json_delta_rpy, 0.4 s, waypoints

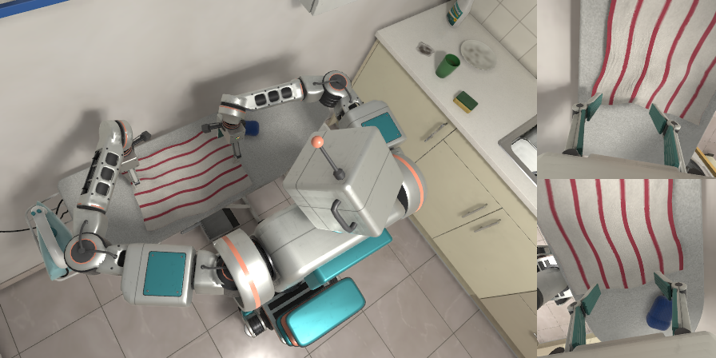R 504 54 953, 0 0 -100, 100 0 0, 111. L 562 406 944, 1 1 -100, -100 -2 -1, 100. Camera -42 426 2141, 28 -34 -90, -50 -85 17

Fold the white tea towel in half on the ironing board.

{"right": {"position": {"x": 0.1, "y": 0.3, "z": 0.0}, "rotation": {"roll": 0.0, "pitch": -0.1, "yaw": 0.0}}, "left": {"position": {"x": -58.9, "y": -21.1, "z": -2.5}, "rotation": {"roll": -0.6, "pitch": 0.9, "yaw": -2.9}, "grip": 0.76}}
